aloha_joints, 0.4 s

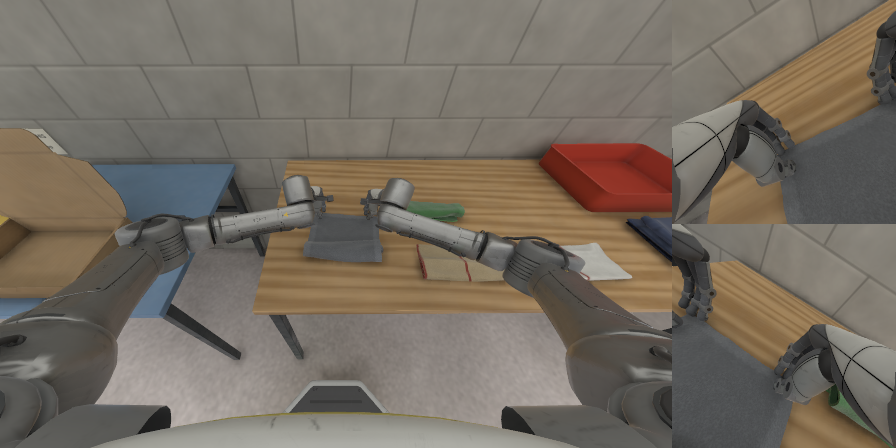R joints 46 38 -61 95 26 -62 71, 712 -122 36, 2 14 -99, 100 2 2, 5, tips 17 40 133, 25 61 135, 7 62 134, -11 64 132. L joints 55 33 -71 89 27 -60 79, 727 59 36, 2 -14 -99, -100 4 -2, 17, tips 16 -32 134, 27 -66 137, 7 -64 135, -11 -67 131. Torso joints 748. Base. Head 0 49. Camera 135 0 643, 66 0 -75, 0 -100 0
[0.953, 0.584, -1.241, 1.561, 0.475, -1.045, 1.372, 0.16, 0.016, -0.032, 0.134, 0.027, -0.066, 0.137, 0.007, -0.064, 0.135, -0.011, -0.067, 0.131, 0.804, 0.662, -1.067, 1.661, 0.452, -1.083, 1.235, 0.05, 0.017, 0.040, 0.133, 0.025, 0.061, 0.135, 0.007, 0.062, 0.134, -0.011, 0.064, 0.132, 0.748, 0.000, 0.000, 0.000, 0.001, 0.848]

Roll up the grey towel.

[0.943, 0.587, -1.242, 1.574, 0.464, -1.050, 1.380, 0.30, 0.015, -0.027, 0.134, 0.025, -0.074, 0.136, 0.007, -0.074, 0.135, -0.011, -0.074, 0.131, 0.787, 0.668, -1.067, 1.685, 0.436, -1.093, 1.245, 0.29, 0.014, 0.027, 0.135, 0.025, 0.073, 0.136, 0.007, 0.074, 0.135, -0.011, 0.075, 0.131, 0.748, 0.000, 0.000, 0.000, 0.000, 0.848]
